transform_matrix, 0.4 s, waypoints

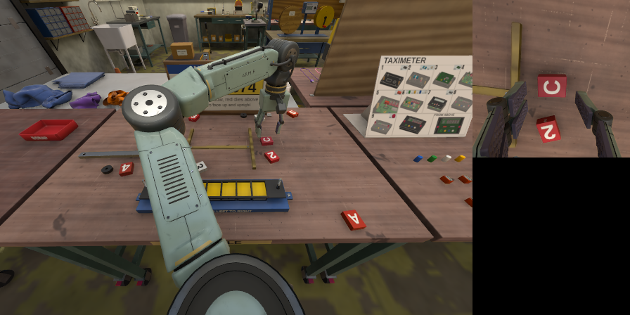R 744 -122 62, 0 1 -100, 14 -99 -1, 64. Base. Head 0 45. Camera 237 0 422, 71 0 -71, 0 -100 0
matrix: 0.991 0.136 -0.003 0.744 0.136 -0.991 0.005 -0.122 -0.003 -0.006 -1.000 0.062; gripper: 0.064
base: 0.000 0.000 0.000
head: -0.002 0.783

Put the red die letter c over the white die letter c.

matrix: 0.991 0.135 -0.002 0.744 0.135 -0.991 0.005 -0.123 -0.002 -0.005 -1.000 0.033
